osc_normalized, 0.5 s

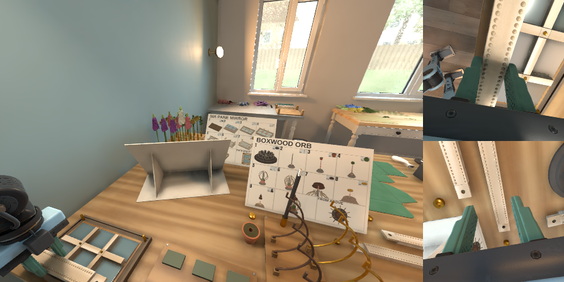R 306 -664 141, 0 -2 -100, -87 48 -1, 44. L 504 311 97, 0 0 -100, 87 -50 0, 29. Base. Head -14 26. Camera 222 -23 515, 87 -22 -44, -24 -97 0

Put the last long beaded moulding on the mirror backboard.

[-0.016, -0.003, -0.119, 0.017, 0.006, -0.009, 0.21, 0.000, 0.000, 0.000, 0.000, 0.000, 0.000, 1.00, 0.000, 0.000, 0.000, 0.000, 0.000]
